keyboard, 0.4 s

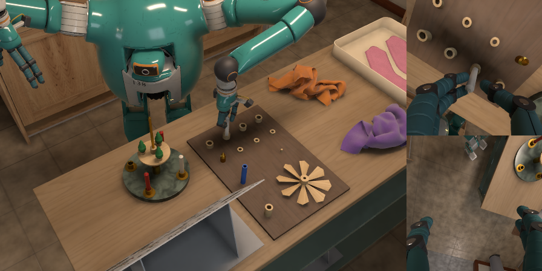R -492 745 901, 0 100 0, 84 0 -55, 126, tips 0 -75 146, 12 74 147, -12 74 147. L 76 1018 980, 4 99 10, -42 11 -90, 16, tips 0 17 145, 12 -16 146, -12 -16 146. Base. Camera 1115, 0 74 67, 100 0 0

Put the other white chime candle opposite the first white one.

L> f1 s1 x1 thumb 0 1 1 index 0 -2 1 middle 0 -2 1
